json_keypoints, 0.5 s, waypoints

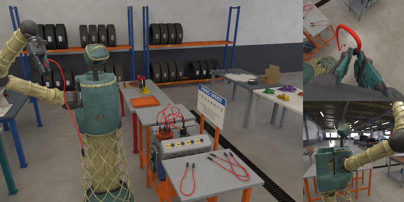R 606 -272 855, 39 22 -89, 50 -86 0, 15. Base. Camera 1862 -46 1128, -89 25 -37, 28 96 -1
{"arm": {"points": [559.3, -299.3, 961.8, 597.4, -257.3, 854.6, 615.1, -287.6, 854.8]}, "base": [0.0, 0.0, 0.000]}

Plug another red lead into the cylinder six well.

{"arm": {"points": [558.5, -299.0, 962.3, 600.3, -263.1, 855.2, 610.8, -281.0, 855.3]}, "base": [22.0, 0.0, 0.000]}
